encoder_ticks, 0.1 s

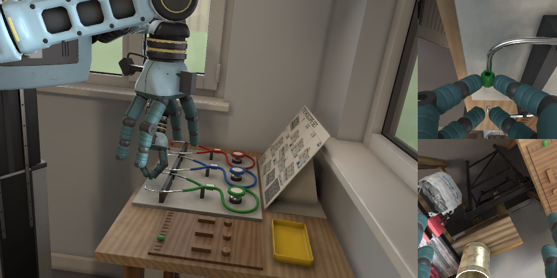R joints 81 17 -67 74 -104 107 144, 535 -68 334, 0 0 -100, 0 100 0, 112, tips 19 -66 131, 19 66 131, -19 66 131, -19 -66 131. L joints 24 100 -97 128 -144 5 85, 192 301 54, 22 -42 -88, 88 47 0, 8, tips 18 13 130, 19 -12 130, -19 -10 129, -19 9 129. Torso joints 846. Base. Camera 868 -474 522, -49 81 -31, 83 54 9
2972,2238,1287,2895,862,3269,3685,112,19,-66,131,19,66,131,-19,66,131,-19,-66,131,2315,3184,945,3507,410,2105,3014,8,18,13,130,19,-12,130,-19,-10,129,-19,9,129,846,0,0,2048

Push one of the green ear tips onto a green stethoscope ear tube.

2972,2238,1287,2895,862,3269,3685,112,19,-66,131,19,66,131,-19,66,131,-19,-66,131,2306,3185,952,3504,416,2100,3008,0,18,11,130,19,-10,129,-19,-10,129,-19,10,129,846,0,0,2048
